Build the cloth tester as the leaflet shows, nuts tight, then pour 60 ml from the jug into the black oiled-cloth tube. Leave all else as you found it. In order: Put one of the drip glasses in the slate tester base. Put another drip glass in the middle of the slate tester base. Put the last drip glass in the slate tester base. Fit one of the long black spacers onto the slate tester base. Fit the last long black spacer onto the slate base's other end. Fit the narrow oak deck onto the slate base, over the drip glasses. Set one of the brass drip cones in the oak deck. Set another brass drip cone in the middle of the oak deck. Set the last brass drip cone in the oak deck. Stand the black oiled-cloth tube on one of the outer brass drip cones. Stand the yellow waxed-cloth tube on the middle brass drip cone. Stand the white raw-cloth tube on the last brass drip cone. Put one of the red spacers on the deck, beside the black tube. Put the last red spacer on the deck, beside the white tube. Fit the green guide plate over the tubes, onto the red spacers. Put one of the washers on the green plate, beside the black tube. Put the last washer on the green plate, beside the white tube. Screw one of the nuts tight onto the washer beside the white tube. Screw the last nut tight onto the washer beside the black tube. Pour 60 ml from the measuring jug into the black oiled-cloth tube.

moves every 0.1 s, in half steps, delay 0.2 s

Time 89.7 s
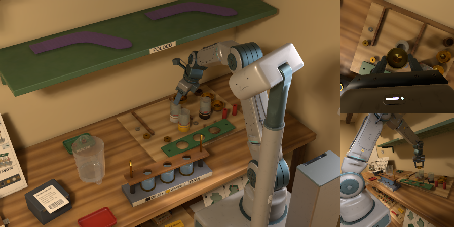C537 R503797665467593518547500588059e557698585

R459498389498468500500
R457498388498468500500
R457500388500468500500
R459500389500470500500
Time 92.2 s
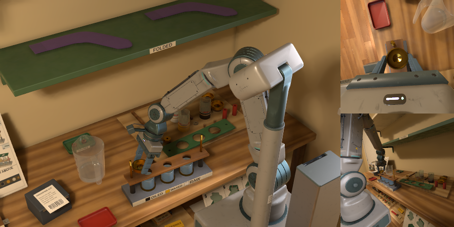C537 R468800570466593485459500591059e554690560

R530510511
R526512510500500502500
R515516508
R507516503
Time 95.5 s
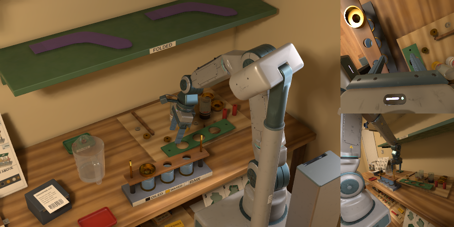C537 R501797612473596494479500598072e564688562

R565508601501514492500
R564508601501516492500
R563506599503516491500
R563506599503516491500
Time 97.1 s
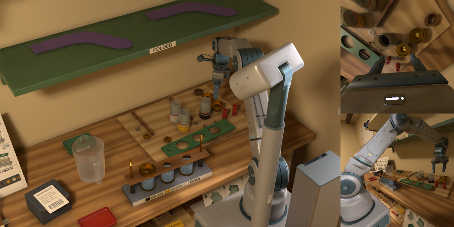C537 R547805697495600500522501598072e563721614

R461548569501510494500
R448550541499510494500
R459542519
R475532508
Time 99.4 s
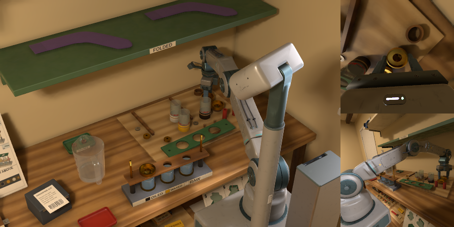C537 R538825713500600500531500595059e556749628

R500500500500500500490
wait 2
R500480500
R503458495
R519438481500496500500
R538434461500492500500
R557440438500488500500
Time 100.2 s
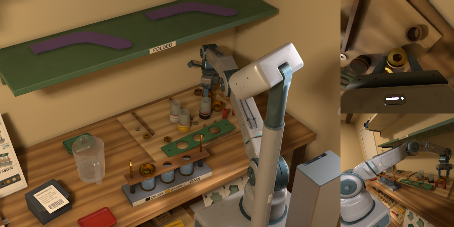C537 R538822713500600500531500595059e556748628

R563450418500486500500
R561460403498484500500
R549466394498484500500
R534476387498484500500
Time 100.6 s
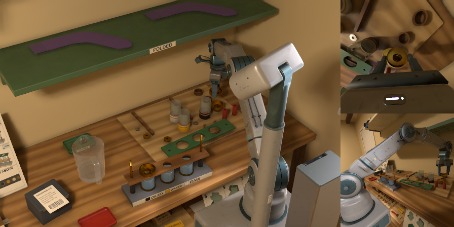C537 R550809699500600501522499597059e563721614

R515480384500484498500
R496484381500482498500
R478486382498482498500
R461488387498484500500
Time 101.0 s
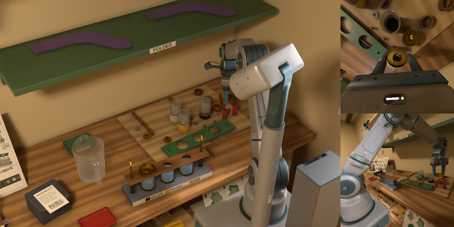C537 R556805680500600501513499599059e567708602

R448488393498484500500
R436490397498484500500
R433490402498484500500
R427490405498484500500
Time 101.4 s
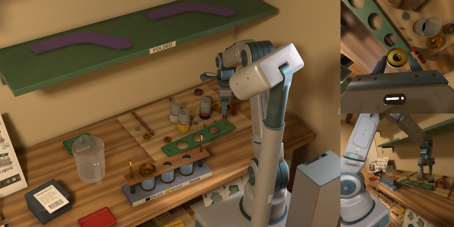C537 R548802655500600501499499600059e566695582

R422488408500482500500
R418488410500482500500
R418488412500484500500
R417490415498484500500
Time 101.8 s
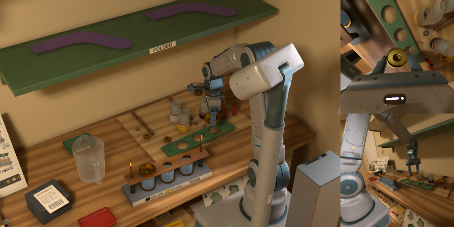C537 R535801638500600500489500599059e564691573

R417490415498484500500
R417492415498482500500
R418492412500482500500
R418492410500484500500
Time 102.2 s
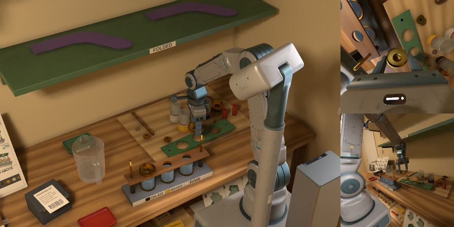C537 R516798618500600500477500597059e562688563

R420494410498484502500
R424500407498484502500
R430502406498484500500
R440506409500484500500
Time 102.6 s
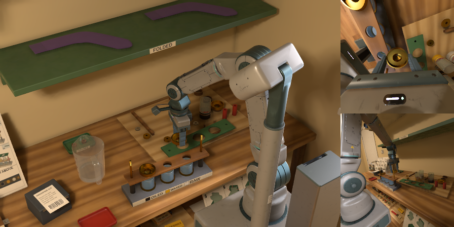C537 R500797600500600500465500594059e558688559

R452508419500486500500
R467510439500490500500
R481508461498494500500
R493506481
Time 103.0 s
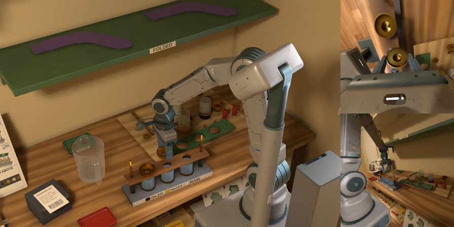C537 R490798584500600500457500590059e555688557

R499502494
hold
hold
hold
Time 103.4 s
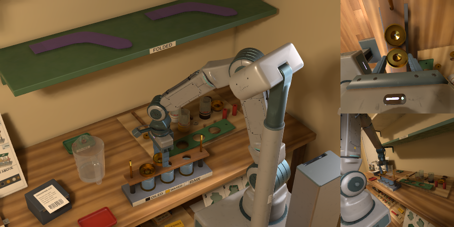C537 R487800579500600500454500589059e554689557

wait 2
R513502508
R525506514
R529512515
R524514512502500500500
R515516508
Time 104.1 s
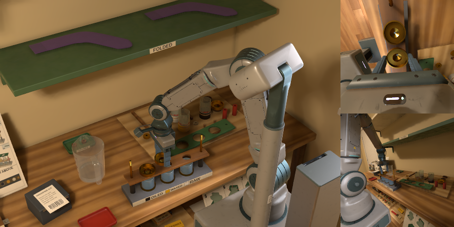C537 R489800580500600500454500589059e555688557

R507514503
R502516502
R500518500
R500516500
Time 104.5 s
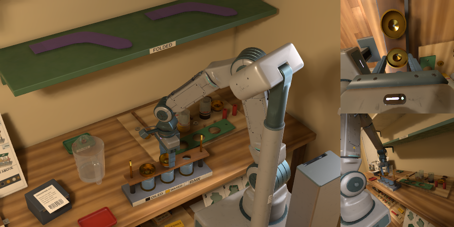C537 R493803582500600500454500589059e555688557

R500514500
hold
hold
hold
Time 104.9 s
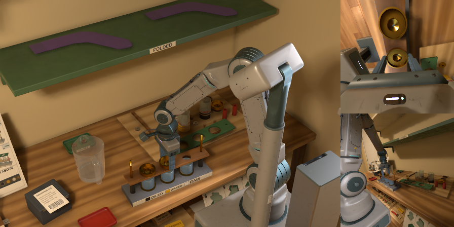C537 R493807582500600500454500589059e553689559

hold
hold
R500500500500500502510
hold
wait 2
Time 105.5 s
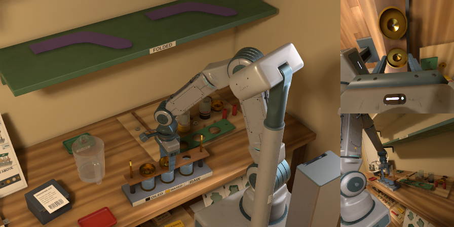C537 R493807582499600501454499589069e554689559

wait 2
R500480500
R503462504
R512452520500504500500
R523458541500508498500
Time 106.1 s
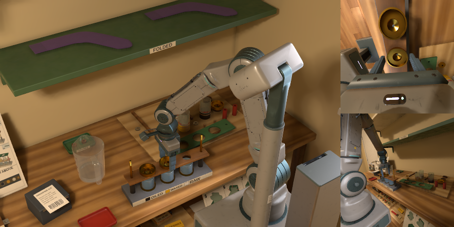C537 R493803582499600501454499589069e556688557

R536474569500512498500
R549490587500516500500
R559506596500518500500
R563512597500518500503
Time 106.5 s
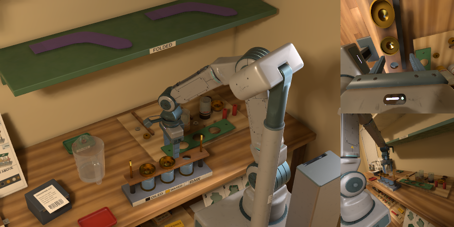C537 R498798592500600501459499591069e559687556

R563516595500518500500
R564516595500518500500
R564518595500518500500
R566520594502518500500
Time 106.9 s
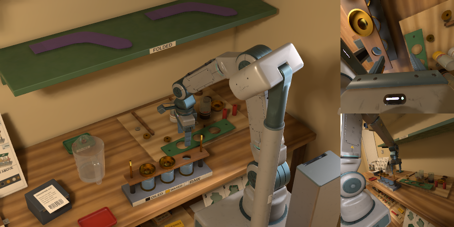C537 R510800611500600500472500596072e560688561

R564520593502518500500
R564520593502518500500
R563520595500518500500
R563520595500518500500
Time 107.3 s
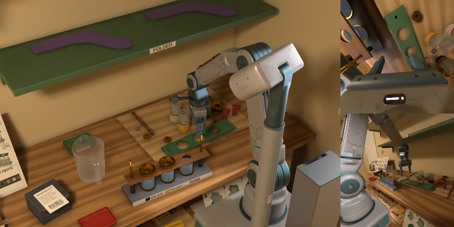C537 R525804632500600500486500599072e561692573

R561520595500518498500
R559520596502518500500
R555520600502518500500
R552520603502518500500
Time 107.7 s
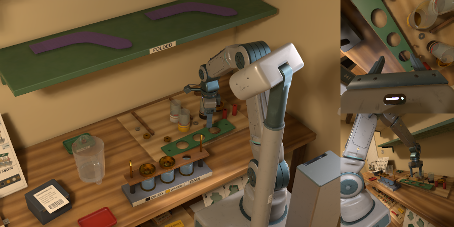C537 R535808649500600500496500600072e562696583

R544520604500518500500
R538520605500518500500
R530520607500518500500
R524520608502518500500
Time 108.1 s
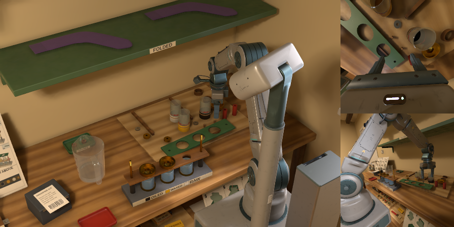C537 R545812670500600500509500600072e563704597

R513520599502516500500
R504518586502514500500
R496516560500510500500
R496514537
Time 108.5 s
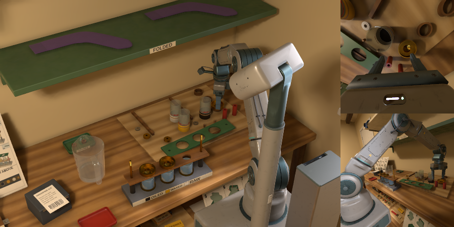C537 R549816692500600500522500598072e563721614

R497508517502502500500
hold
hold
hold
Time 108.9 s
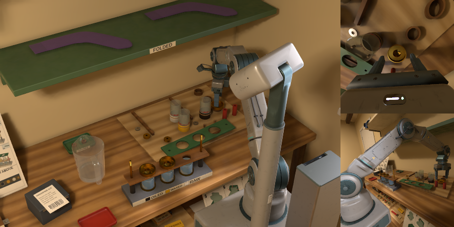C537 R549818697500600500524500597072e563726618

hold
R500518500
R498532500
R498538500e491516510
R498528500e491512506
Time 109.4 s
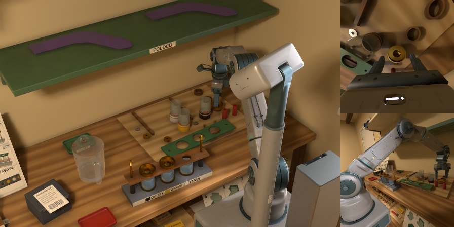C537 R548819697500600501524499597072e562726618

R500516498
hold
hold
R500500500500500500480
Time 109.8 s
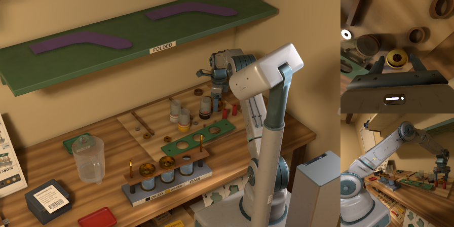C537 R548825697500600500524500597072e561728619

R500500500
hold
hold
hold
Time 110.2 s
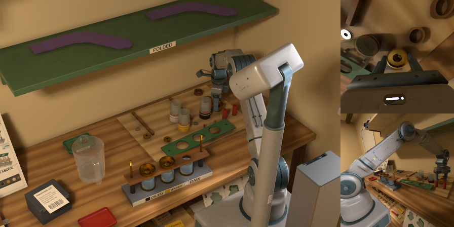C537 R548825697500600500524500597059e561729619

hold
R500480500500500500490
R504456497
R513428484500496500500
R527414465500492500500
R534418439500488500500
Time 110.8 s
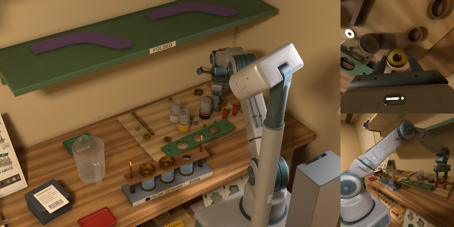C537 R548820697500600500524499597060e561727618

R533430415498486500500
R516444400498484500500
R499452395498482500500
R480458392498480500500
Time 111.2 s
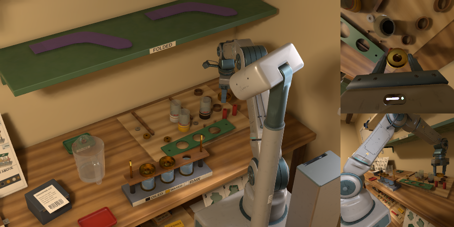C537 R555803681500600500514500599060e567708602

R468462392500480500500
R456462396500480500500
R449464399498482500500
R443466402498482498500
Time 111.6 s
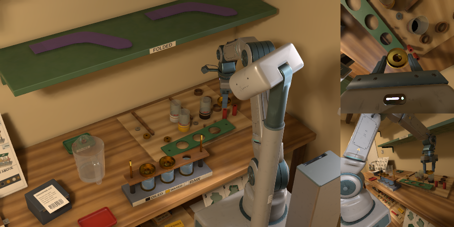C537 R549796660500600501501499600060e567696584

R439466403498482498500
R437466403500480500500
R434466406498480500500
R434468408498480500500
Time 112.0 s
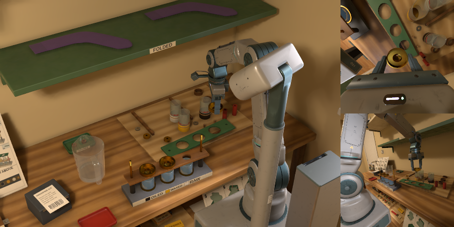C537 R538789640500600500488500599060e567689568

R432470408498482500500
R434476406500482502500
R434482406500480500500
R436498405500480500500
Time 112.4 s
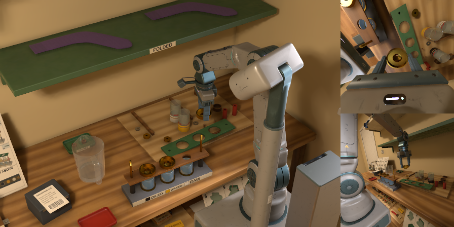C537 R524783621500600500475500597060e568686555

R436516405498480500500
R442538406498482500500
R449550411498482500500
R459558424500486500500
